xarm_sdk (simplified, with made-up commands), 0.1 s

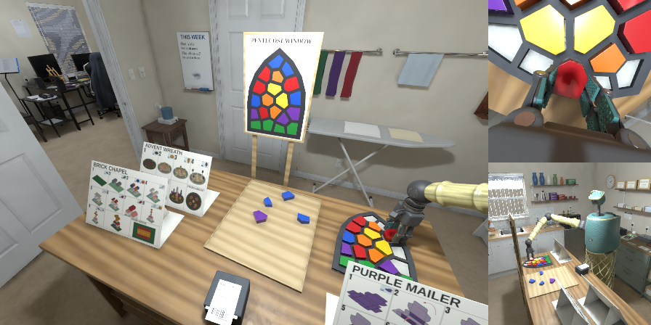R 679 -643 911, 0 1 -100, 100 -6 0, 50. Base. Head 0 33. Camera 140 -4 1626, 83 0 -55, 0 -100 0
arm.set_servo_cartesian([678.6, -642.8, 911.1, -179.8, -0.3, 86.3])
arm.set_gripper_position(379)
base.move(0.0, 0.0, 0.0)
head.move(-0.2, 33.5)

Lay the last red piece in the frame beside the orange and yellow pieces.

arm.set_servo_cartesian([678.9, -643.2, 909.1, -179.8, -0.2, 86.4])
arm.set_gripper_position(290)
base.move(0.0, 0.1, 0.0)
head.move(0.0, 33.5)
